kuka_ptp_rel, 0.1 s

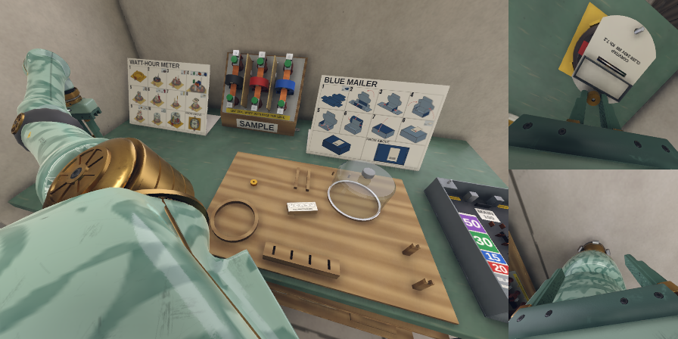R joints 28 23 -115 50 -161 26 -58, 167 -253 440, -1 0 -100, -63 -78 0, 110. L joints 120 118 -72 36 98 -128 -161, -66 816 1003, 0 0 -100, -88 47 0, 22. Torso joints 328. Base. Head 58 44. Camera 113 71 1368, 38 61 -69, 85 -52 0

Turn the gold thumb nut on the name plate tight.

L: GRIP(0.1)
